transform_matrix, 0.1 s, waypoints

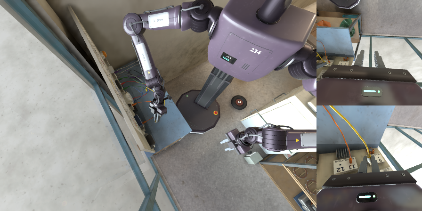R 474 -208 171, 53 22 -82, 13 93 34, 11. L 407 197 284, 26 -14 -96, 48 88 0, 30. Base. Camera 632 -44 1125, -24 -21 -95, -56 83 -4
right matrix: -0.839 0.132 0.528 0.474 0.287 0.932 0.223 -0.208 -0.463 0.339 -0.819 0.171; gripper: 0.011
left matrix: -0.839 0.479 0.256 0.407 0.458 0.878 -0.141 0.197 -0.292 -0.001 -0.956 0.284; gripper: 0.030
base: 0.000 0.000 0.000

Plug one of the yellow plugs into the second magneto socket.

right matrix: -0.748 0.340 0.570 0.519 0.492 0.861 0.131 -0.177 -0.446 0.378 -0.811 0.127; gripper: 0.000
left matrix: -0.842 0.474 0.259 0.407 0.454 0.881 -0.136 0.197 -0.293 0.003 -0.956 0.284
